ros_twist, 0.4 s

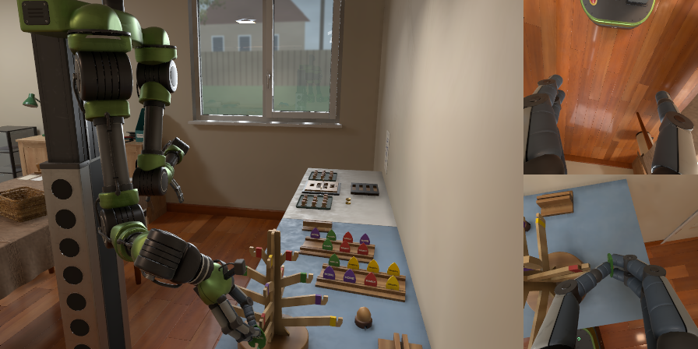R 466 -537 926, 63 -19 -75, -27 -96 2, 0, tips 0 -6 143, 12 7 146, -12 7 146. L 17 422 887, 0 0 -100, -100 0 0, 126, tips 0 75 145, 12 -74 147, -12 -74 147. Base. Camera 516 -1208 1404, -4 97 -24, 100 4 0

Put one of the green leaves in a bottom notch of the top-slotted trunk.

right_twist: {linear: {x: 0.001, y: 0.004, z: 0.000}, angular: {x: 0.00, y: 0.00, z: 0.00}}
right_gripper: {position: 0.000}
right_thumb: {thumb_x: 0.000, thumb_y: -0.003, thumb_z: 0.003}
right_index: {index_x: 0.000, index_y: 0.000, index_z: 0.000}
right_middle: {middle_x: 0.000, middle_y: 0.000, middle_z: -0.003}
left_twist: {linear: {x: 0.000, y: 0.000, z: 0.000}, angular: {x: 0.00, y: 0.00, z: 0.00}}
left_gripper: {position: 0.126}
left_thumb: {thumb_x: 0.000, thumb_y: 0.000, thumb_z: 0.000}
left_index: {index_x: 0.000, index_y: 0.000, index_z: 0.000}
left_middle: {middle_x: 0.000, middle_y: 0.000, middle_z: 0.000}
cmd_vel: {linear: {x: 0.000, y: 0.000}, angular: {z: 0.000}}
